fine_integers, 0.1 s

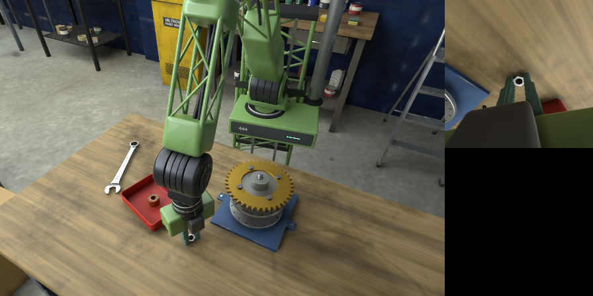R 755 -70 0, 0 0 -100, 76 -65 0, 18. Camera 1101 100 617, -74 -20 -64, -28 96 1
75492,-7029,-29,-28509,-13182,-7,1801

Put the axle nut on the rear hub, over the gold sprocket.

75487,-7025,274,-28507,-13183,-7,0
